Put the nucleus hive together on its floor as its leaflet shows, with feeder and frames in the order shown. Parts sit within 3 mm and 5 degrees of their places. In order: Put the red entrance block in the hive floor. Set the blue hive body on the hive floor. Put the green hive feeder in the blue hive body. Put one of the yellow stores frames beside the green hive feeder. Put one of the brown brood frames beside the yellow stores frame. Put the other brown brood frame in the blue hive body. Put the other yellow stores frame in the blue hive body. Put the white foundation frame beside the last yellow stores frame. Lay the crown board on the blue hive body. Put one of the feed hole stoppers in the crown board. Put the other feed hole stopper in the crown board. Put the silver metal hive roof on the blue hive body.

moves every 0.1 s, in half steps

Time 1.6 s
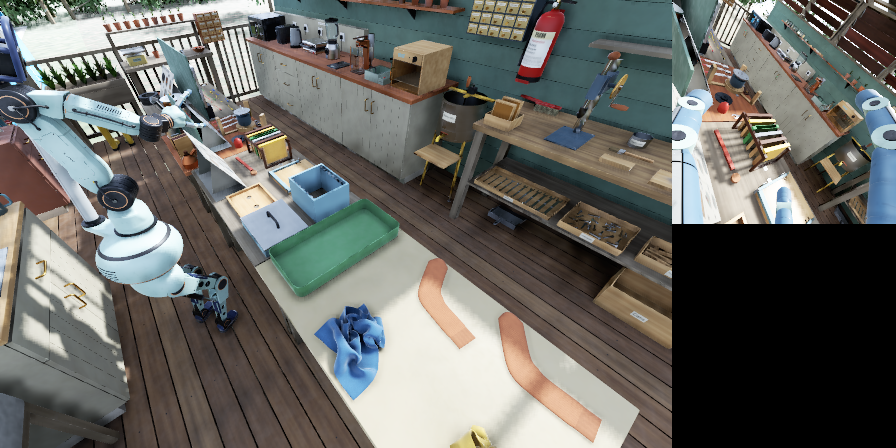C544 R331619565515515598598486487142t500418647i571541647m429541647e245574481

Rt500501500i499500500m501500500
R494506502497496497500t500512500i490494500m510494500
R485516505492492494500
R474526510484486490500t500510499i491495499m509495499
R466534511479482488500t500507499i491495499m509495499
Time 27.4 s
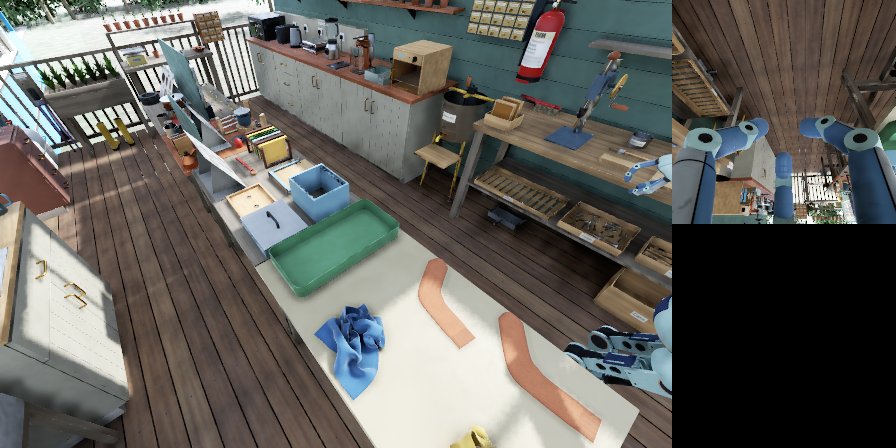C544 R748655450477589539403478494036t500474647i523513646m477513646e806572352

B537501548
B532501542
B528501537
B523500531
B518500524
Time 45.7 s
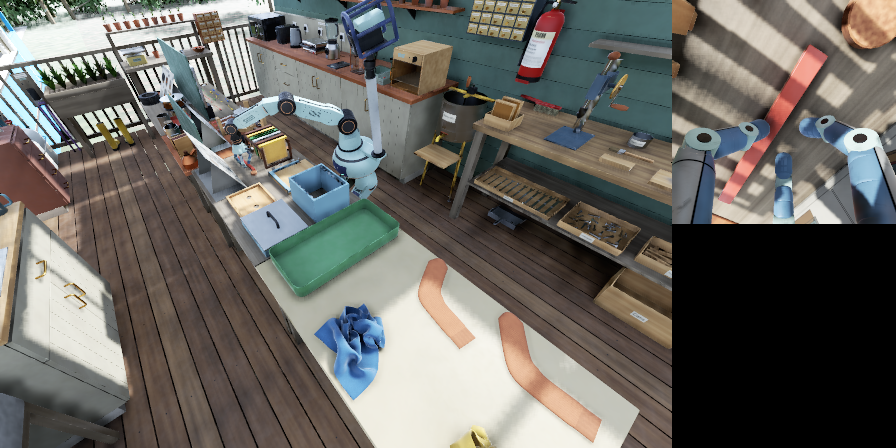C544 R343739644503600503425505435035t500476646i523513646m477513646e423650653

R509492510t500495503
R513504515t500498501
R509518508t500501499
R503524501
R500516500t500502499
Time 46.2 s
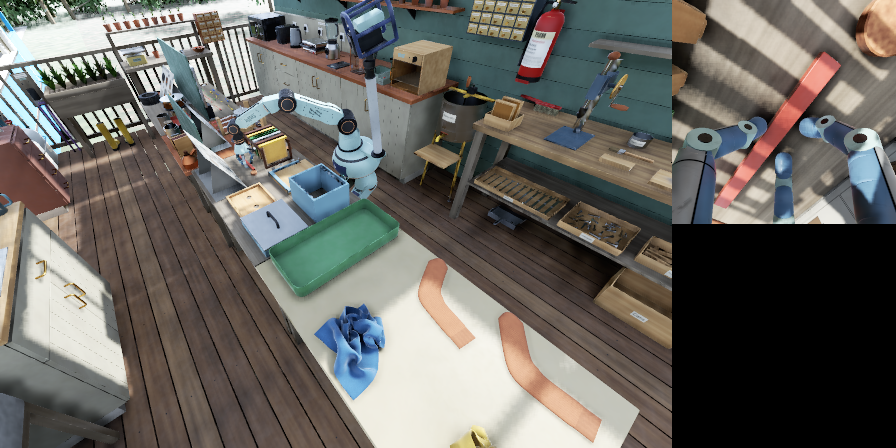C544 R345741645503600502424503435037t500473647i523513646m477513646e425647654

R500506500
Ri500501501
Rm499501501
Rt500506500i496498501m503498501
hold
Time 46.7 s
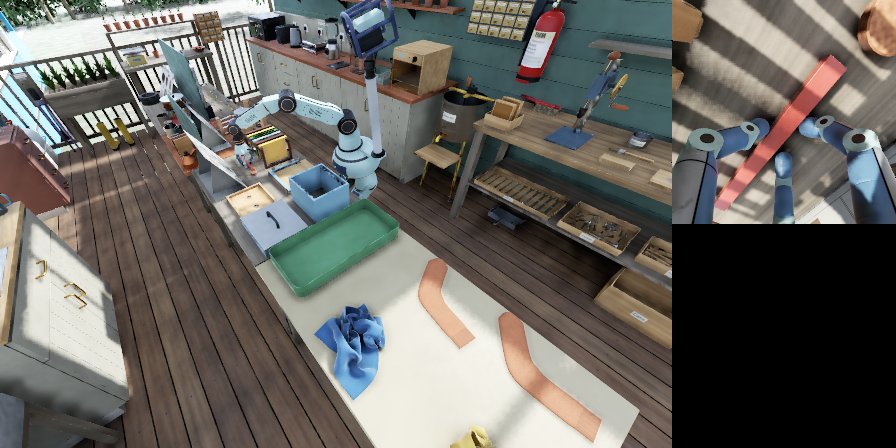C544 R345741645502600502424503435033t500476647i522512647m478512647e425647654

Rt500506500i495498500m504498500
Rt500501500i494497500m505497500
Rm505497500
Ri495497500m505497500
Ri494497499m501500499
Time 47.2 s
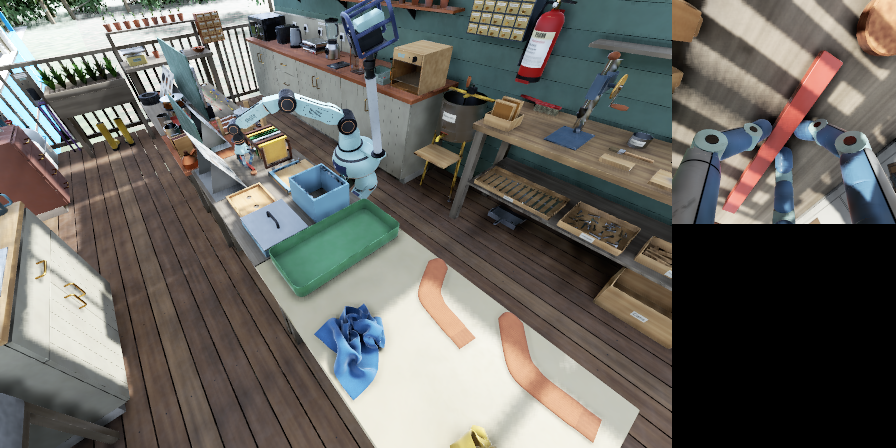C544 R345741645502600502424503435025t500477647i517510647m483510647e425647654

Rt500501499i494497499
Ri495497499
Ri496497500m499500500
Ri498498500
Rt500505498i497497498m503498499
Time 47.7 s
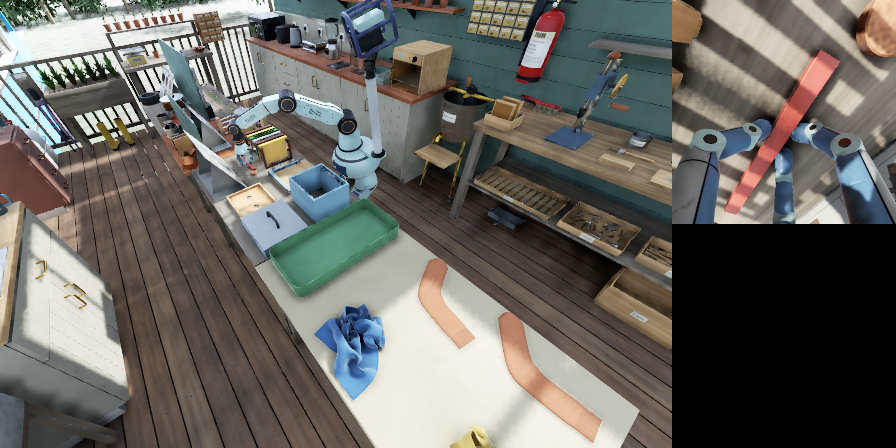C544 R345741645502600502424503435023t500477647i513509647m483510646e425647654

Rt500508497i493495496m508495497
Rt500510496i490493494m511494495
Rm508494496
Ri495492496m503495497
R500498500i499492498m500495499
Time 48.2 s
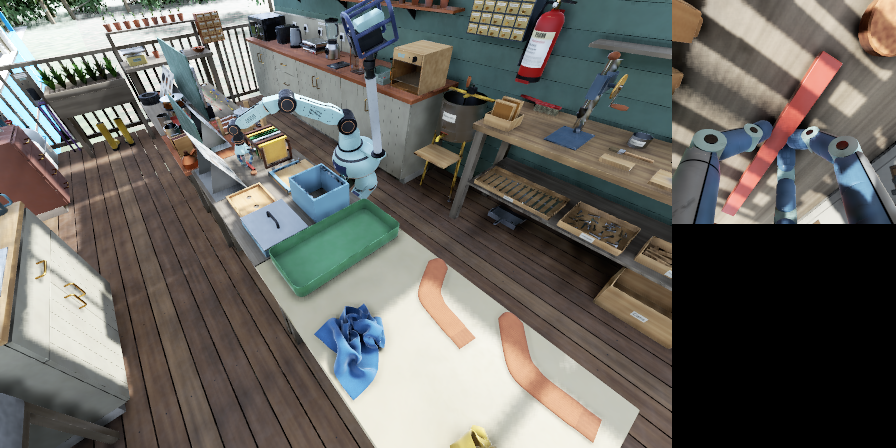C544 R345741645503600502424503435013t500479646i506508644m490508643e425647654

R500480500i496493497m503496498
R500454500
R500426500
R500408500501500502500
R503400501500500506500
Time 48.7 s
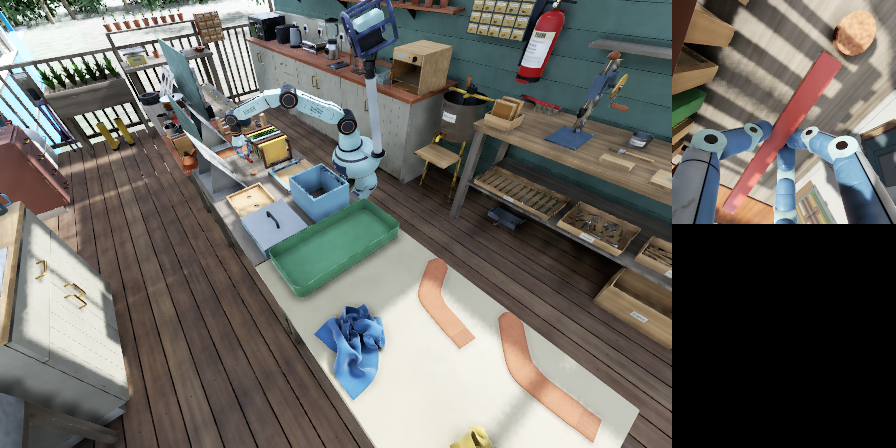C544 R345724645501600502424502435013t500478646i506508644m491508643e428641654

R503398501499500511500
R504396501498500513500
R506396500497500516500
R520400496496500514500
R539408490499502511500
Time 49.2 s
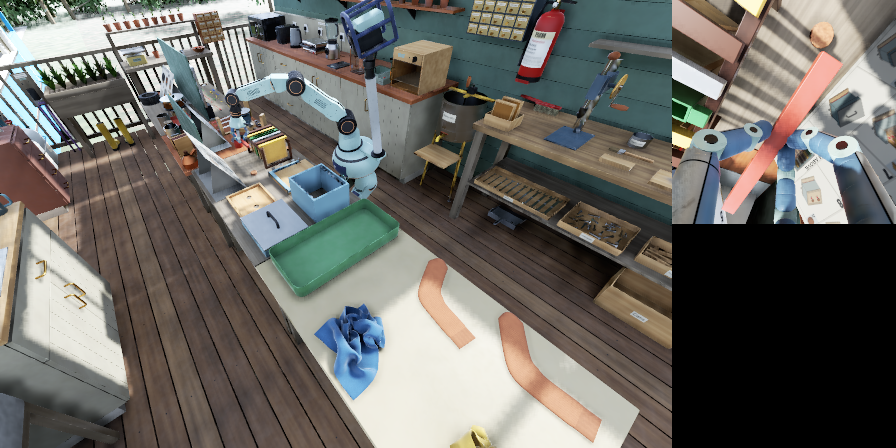C544 R348696645488599500425491435013t500478646i506508644m491508643e440625655

R563430480
R582456474501502497500
R594478472503502491500
R598494471505502488500
R599500468504502486500
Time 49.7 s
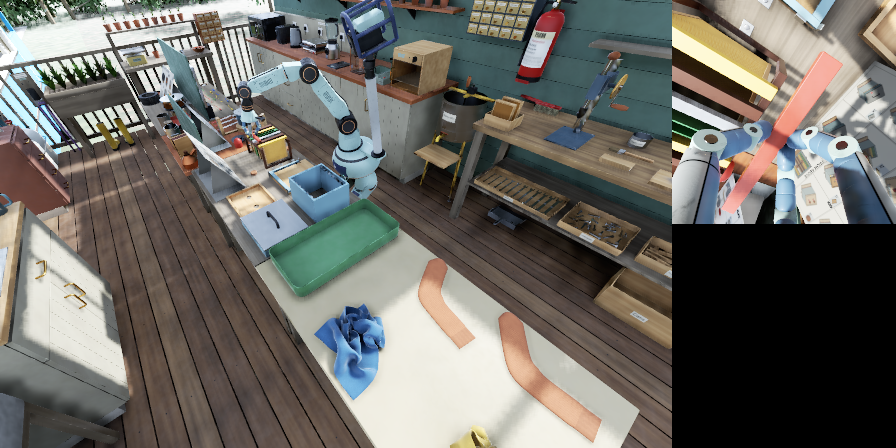C544 R371688637491600502423495436013t500478646i506508644m491508643e459610654

R599502468504502486500t500510496i497493497m502495498
R600502470504502486500
R602502470502502487500
R601502468502502487500
R601504468503502484500
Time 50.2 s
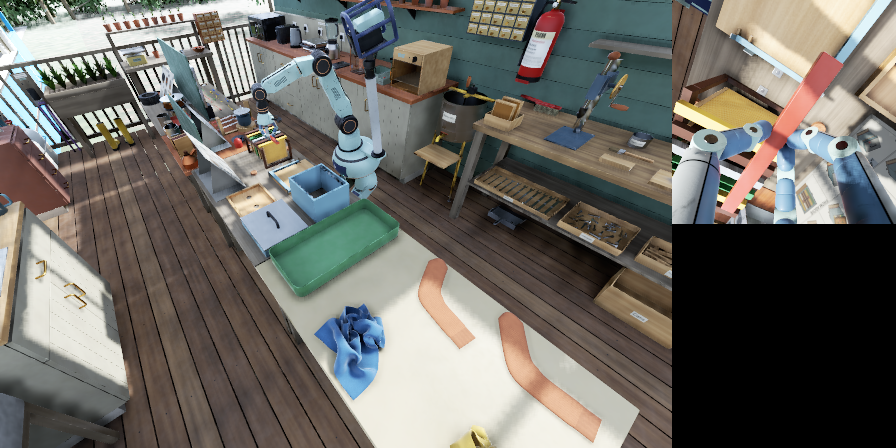C544 R398688629502600505422505438013t500478646i506508644m491508643e475602654

R599512468503502484500
R595522470504502486500
R591538471505502488500
R586552473503502489500
R578566475503502489500
